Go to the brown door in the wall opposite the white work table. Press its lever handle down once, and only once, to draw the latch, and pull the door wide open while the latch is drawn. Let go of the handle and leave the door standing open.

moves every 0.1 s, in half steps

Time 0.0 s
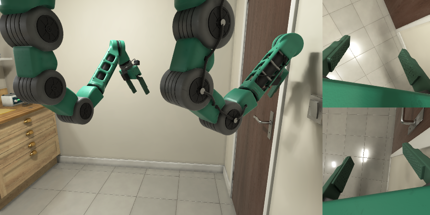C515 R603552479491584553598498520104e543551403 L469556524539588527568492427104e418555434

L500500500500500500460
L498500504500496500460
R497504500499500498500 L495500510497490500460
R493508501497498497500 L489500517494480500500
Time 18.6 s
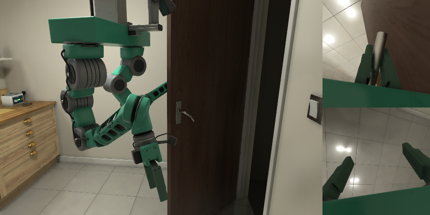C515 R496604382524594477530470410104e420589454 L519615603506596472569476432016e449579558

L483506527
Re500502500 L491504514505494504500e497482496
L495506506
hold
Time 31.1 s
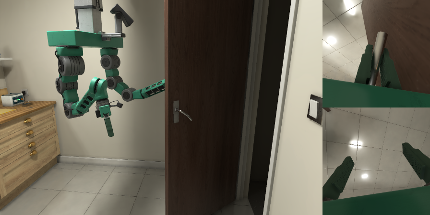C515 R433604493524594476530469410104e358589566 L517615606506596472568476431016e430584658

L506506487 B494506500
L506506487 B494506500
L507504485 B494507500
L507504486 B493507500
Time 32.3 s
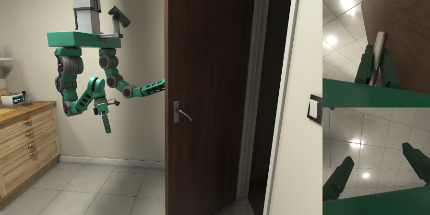C515 R427604505524594476530469410104e351589577 L517615606506596472568476431016e431579664

L508506484 B492508500
L508506484 B492508500
L508506484 B493508500
L508506484 B493508500
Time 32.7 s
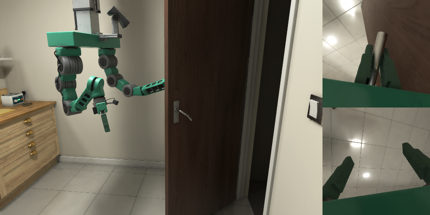C515 R424604509524594476530469410104e349589581 L517615606506596472568476431016e431577665

L508506484 B493508500
L507506486 B493508500
L507506486 B493507500
L507506486 B493507500
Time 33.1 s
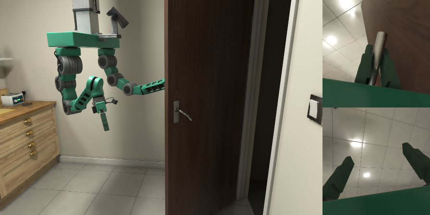C515 R422604513524594476530469410104e347589585 L517615607506596472568476431016e431574667

L507506486 B493507501
L507506486 B493507501
L506506487 B494507500
L505506489 B494506500
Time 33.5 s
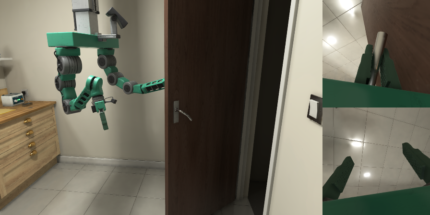C515 R420604517524594476530469410104e345589589 L517615607506596472568476431016e431572669

L505506489 B494506500
L504506491 B495506500
L504506491 B495505500
L504506491 B495505500
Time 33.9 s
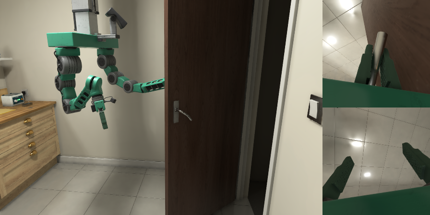C515 R419604519524594476530469410104e343589592 L517615607506596472568476431016e431569670

L503506493 B495505500
L501506494 B496504500
L503506495 B497504500
L501506494 B497503500
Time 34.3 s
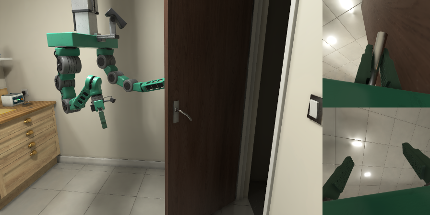C515 R417604522524594476530469410104e342589594 L517615607506596472568476431016e432567671

L502506496 B497503500
L499506497 B498502500
L498506499 B498502500
L498506499 B498502500
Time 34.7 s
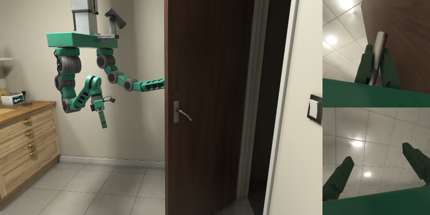C515 R417604523524594476530469410104e341589595 L517615607506596472568476431016e432566671

hold
hold
L497506501
L499506497 B498502500
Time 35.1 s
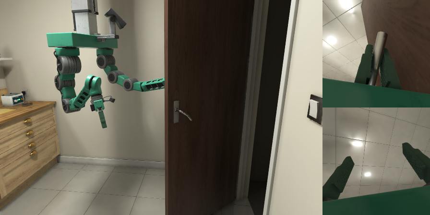C515 R417604523524594476530469410104e341589595 L517615606506596472568476431016e432566671

L504506491 B495505500
L505506489 B493507500
L506506487 B492508500
L505506485 B493508500
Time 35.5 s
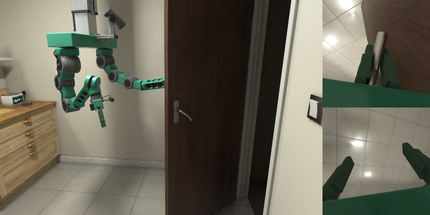C515 R414604527524594476530469410104e339589599 L517615607506596472568476431016e432562672

L503506488 B494507500
L501506494 B496504500
hold
hold
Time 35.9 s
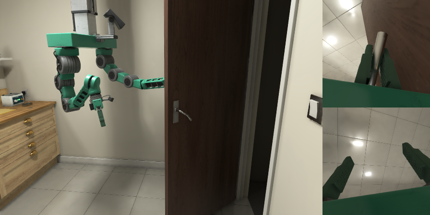C515 R413604529524594476530469410104e337589601 L517615607506596472568476431016e432559673

hold
hold
hold
L492504512501500503500
L484506524502500505500
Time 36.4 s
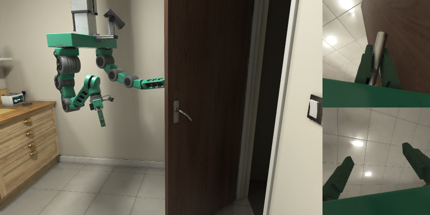C515 R413604528524594476530469410104e338589601 L517615607506596472568476431016e432560673

L471508548504504506500
L461506570505506504500
L453506591505510504500
L452506603505510504500
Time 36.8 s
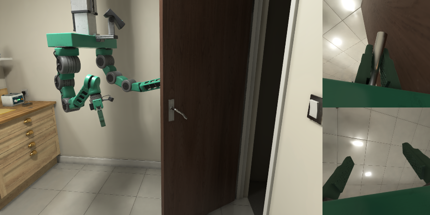C515 R413604528524594477530470410104e338589601 L510615619503596471561476425016e426570681

L453506609505512504500
L457506610507512503500
L462508608507512503500
L464508609505512503500
